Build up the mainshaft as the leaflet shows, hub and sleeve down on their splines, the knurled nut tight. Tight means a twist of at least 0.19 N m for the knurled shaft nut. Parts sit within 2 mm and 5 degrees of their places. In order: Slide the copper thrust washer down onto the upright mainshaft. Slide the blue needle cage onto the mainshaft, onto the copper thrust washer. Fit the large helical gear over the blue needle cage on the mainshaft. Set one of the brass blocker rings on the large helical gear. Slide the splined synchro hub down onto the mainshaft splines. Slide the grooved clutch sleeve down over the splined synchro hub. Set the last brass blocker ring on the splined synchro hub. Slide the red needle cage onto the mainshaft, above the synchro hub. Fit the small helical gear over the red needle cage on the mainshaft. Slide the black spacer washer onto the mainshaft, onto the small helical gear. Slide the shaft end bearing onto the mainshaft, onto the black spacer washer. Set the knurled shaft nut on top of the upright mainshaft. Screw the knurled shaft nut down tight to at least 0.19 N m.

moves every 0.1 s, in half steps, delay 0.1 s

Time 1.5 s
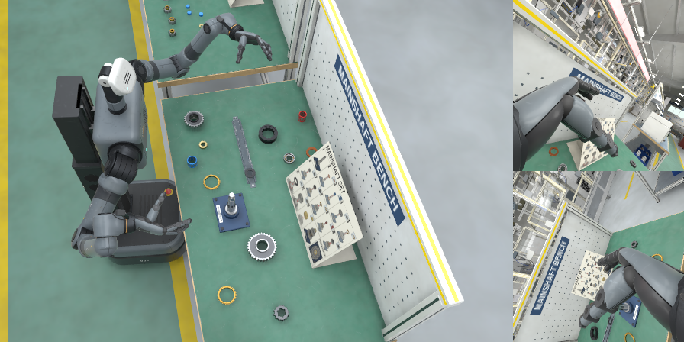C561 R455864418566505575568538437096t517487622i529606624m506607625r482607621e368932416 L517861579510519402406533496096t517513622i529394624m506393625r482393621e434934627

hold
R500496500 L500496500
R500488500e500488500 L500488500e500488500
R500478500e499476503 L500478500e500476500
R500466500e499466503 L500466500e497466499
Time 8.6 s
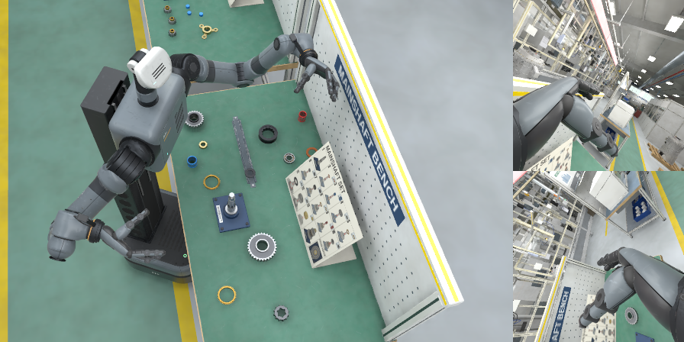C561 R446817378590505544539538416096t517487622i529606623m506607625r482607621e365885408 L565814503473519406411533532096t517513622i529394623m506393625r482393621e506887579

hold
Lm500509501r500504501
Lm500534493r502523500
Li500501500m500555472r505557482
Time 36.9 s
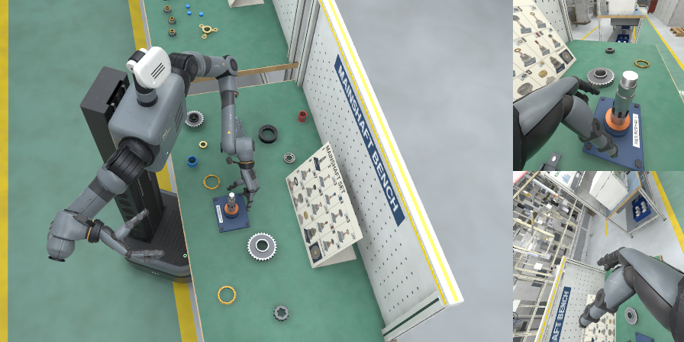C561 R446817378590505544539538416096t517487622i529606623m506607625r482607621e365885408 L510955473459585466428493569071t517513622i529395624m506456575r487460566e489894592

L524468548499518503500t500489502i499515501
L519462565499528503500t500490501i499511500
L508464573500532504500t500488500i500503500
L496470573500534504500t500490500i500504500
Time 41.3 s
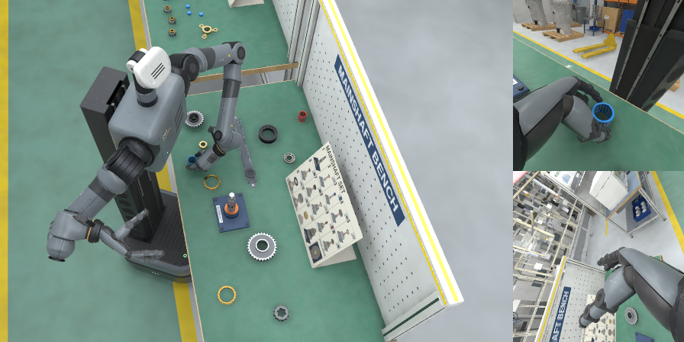C561 R446817378590505544539538416096t517487622i529606623m506607625r482607621e365885408 L458971523444577532541492591033t517487624i527419625m506456575r487460567e496879599

Lt500498500i500505500
Lt500497500i500506500
Lt500496500i500506500
Lt500496500i500507500
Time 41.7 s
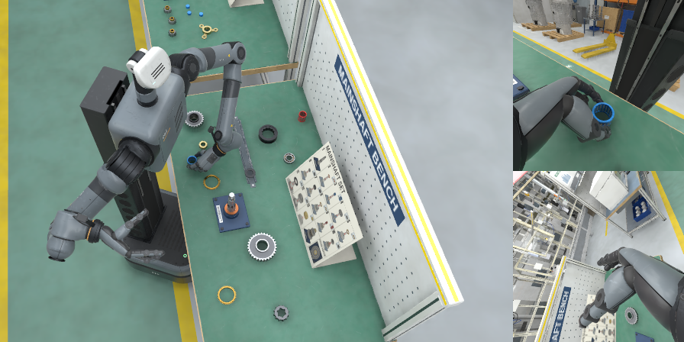C561 R446817378590505544539538416096t517487622i529606623m506607625r482607621e365885408 L459971523444577532541492591027t517485624i526426625m506456575r487460567e497879599

Lt500501500i500502499
Lt500493499i499508498m500500499r500500499
Lt501485498i499515496m500500497r500500497
Lt502479496i499519495
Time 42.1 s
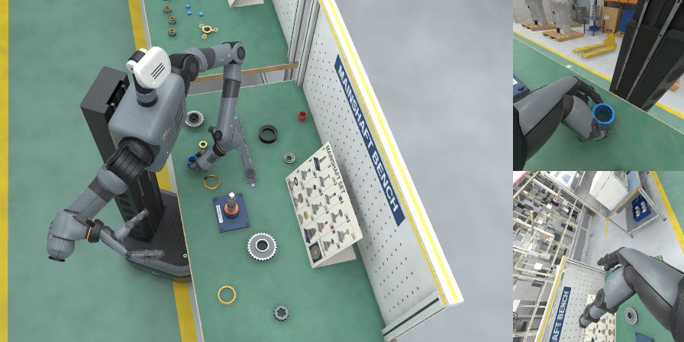C561 R446817378590505544539538416096t517487622i529606623m506607625r482607621e365885408 L458971523444577532541492591025t516484623i526429625m506456574r487459566e497879599

Lm500500497r500500497
L500498500t503479496i499520494m500500497r500500497
L500490500m500500497r500500497
L500482500m500500497r500500497
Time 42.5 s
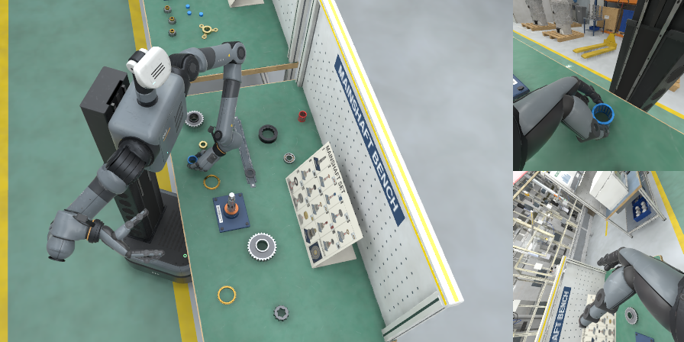C561 R446817378590505544539538416096t517487622i529606623m506607625r482607621e365885408 L458971523444577532541492591023t515482623i526429625m506456570r487459562e496879599

L500476500
L501470502m500500497r500499497
L501460502
L505450502t505480496m500500497r500499498e507464512
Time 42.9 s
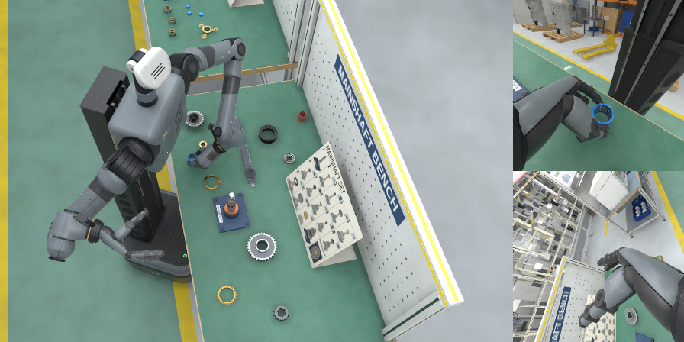C561 R446817378590505544539538416096t517487622i529606623m506607625r482607621e365885408 L459965523444577532541492591023t515482623i526429625m506456566r487459558e497876601

L523446501500496500500
L542444502500494500500
L558438502501492502500m500499499r500499499
L566436500501490502500
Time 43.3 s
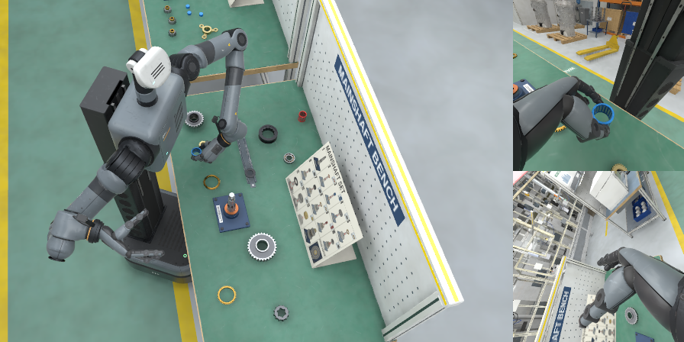C561 R446817378590505544539538416096t517487622i529606623m506607625r482607621e365885408 L465952524444577530538492592023t516482623i526429625m506456564r487458557e498867604

L568438495498488501500
L569440489498486501500
L573442483501484502500
L573446476501482502500
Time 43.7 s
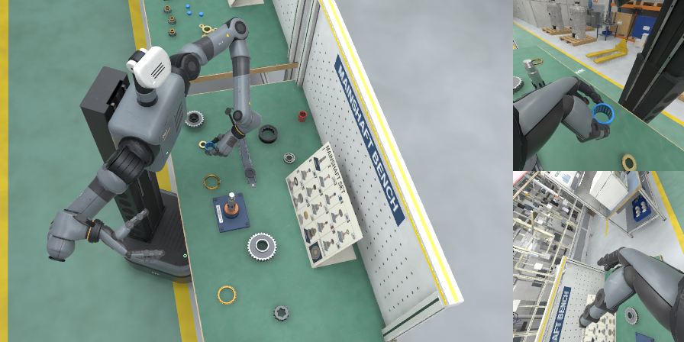C561 R446817378590505544539538416096t517487622i529606623m506607625r482607621e365885408 L480938522441577523528493596023t516482623i526429625m506455563r486457556e498856607

L572452470501480502500
L571456463501478502500e517484486
L570462453500476500500
L566468446500474500500
